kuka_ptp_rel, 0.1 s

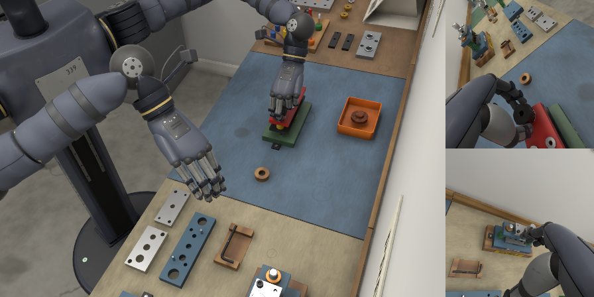R joints 103 10 -76 85 -115 97 -110, 574 38 312, 0 0 -100, 100 0 0, 96, tips 15 -12 123, 21 106 124, 4 106 125, -13 107 122, -28 104 102. L joints 111 87 -115 98 124 -67 -66, 443 415 116, 1 0 -100, -37 93 0, 30, tips 16 -24 124, 24 -70 125, 6 -69 125, -10 -43 56, -22 -42 51. Torso joints 712. Camera 1002 -218 915, -54 40 -74, 68 73 -10

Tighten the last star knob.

R: PTP_REL {A1 0.18, A2 -0.10, A3 0.09, A4 -0.14, A5 0.11, A6 0.13, A7 -0.06}
L: PTP_REL {A1 2.87, A2 -2.25, A3 -3.93, A4 -2.20, A5 2.35, A6 -2.80, A7 -5.52}
L: GRIP(15.1)
L: SET_thumb({thumb_x -1.0, thumb_y 9.2, thumb_z 2.1})
L: SET_index({index_x 1.0, index_y -4.9, index_z 1.0})
L: SET_middle({middle_x -0.1, middle_y -3.8, middle_z 0.9})
SET_torso({t1 -1.6})
